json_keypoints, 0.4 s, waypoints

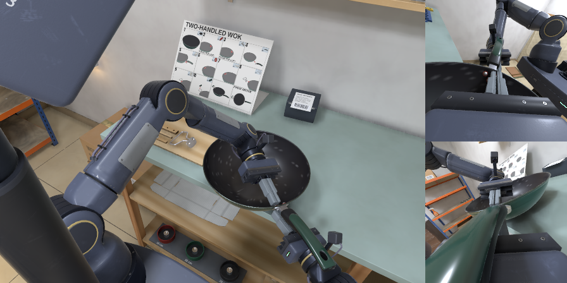R 418 -123 67, 53 85 -2, 80 -51 -32, 7. L 443 -96 89, -61 -76 -22, -79 56 26, 2. Base. Camera -63 -209 746, 63 39 -67, 52 -85 0
{"right": {"points": [354.6, -224.3, 69.8, 407.2, -115.7, 71.8, 428.9, -129.4, 63.2]}, "left": {"points": [516.5, -5.4, 115.3, 434.2, -90.1, 91.6, 451.4, -102.4, 85.9]}, "base": [0.0, 0.0, 0.000]}

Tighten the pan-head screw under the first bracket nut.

{"right": {"points": [355.1, -223.6, 70.1, 408.7, -115.6, 71.7, 428.4, -128.0, 63.9]}, "left": {"points": [522.9, -12.7, 115.2, 432.4, -85.3, 81.9, 446.2, -103.5, 94.1]}}
